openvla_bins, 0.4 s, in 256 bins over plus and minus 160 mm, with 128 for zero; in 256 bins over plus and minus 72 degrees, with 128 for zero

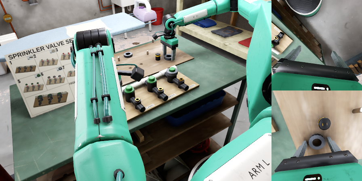R 204 -215 1247, 8 79 61, -49 -50 71, 74. L -71 71 559, 9 79 60, -37 59 -72, 110. Base. Camera 629, -8 -79 -61

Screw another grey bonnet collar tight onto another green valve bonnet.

128 130 130 128 128 128 170 128 128 128 128 128 128 255 128 128 128
